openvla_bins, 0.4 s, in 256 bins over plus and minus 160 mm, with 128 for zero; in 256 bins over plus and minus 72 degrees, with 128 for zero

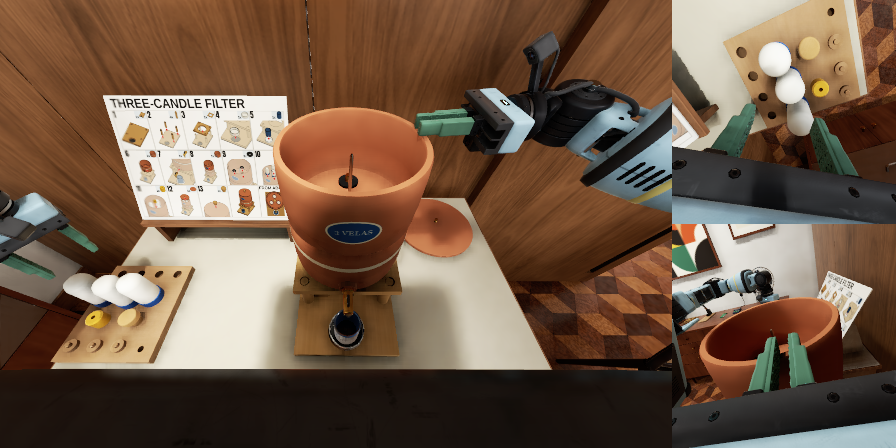R 137 -152 343, -100 6 3, -2 -77 63, 11. L -516 67 431, 2 63 78, -57 64 -51, 62. Base. Head 0 51. Camera 557, 0 -63 -78

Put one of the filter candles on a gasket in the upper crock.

128 128 128 128 128 128 27 86 156 154 129 116 114 143 128 128 128 128 128
